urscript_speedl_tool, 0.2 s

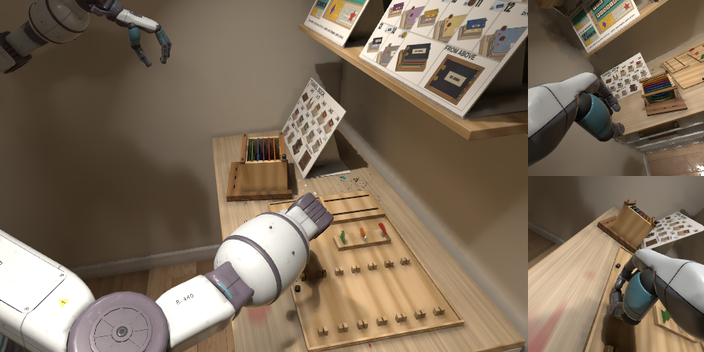R 36 703 713, -2 100 6, -11 -6 99, 1, tips 24 41 133, 27 70 136, 8 56 79. L -386 283 1200, 10 99 4, -94 11 -33, 30, tips 21 -33 153, 30 -83 155, 6 -83 155. Base. Camera 746, -3 54 84, 100 5 0

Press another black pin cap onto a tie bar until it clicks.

speedl(in_tool([0.063, 0.196, -0.087, 0.00, -0.04, 0.58]), a=5) # right
rq_move(254) # right
set_thumb([0.000, 0.000, 0.000]) # right
set_index([0.000, 0.000, 0.000]) # right
set_middle([0.000, 0.000, 0.000]) # right
speedl(in_tool([0.000, 0.000, 0.000, 0.00, 0.00, 0.00]), a=5) # left
rq_move(191) # left
set_thumb([0.000, 0.000, 0.000]) # left
set_index([0.000, 0.000, 0.000]) # left
set_middle([0.000, 0.000, 0.000]) # left
set_base([0.000, 0.000, 0.00])
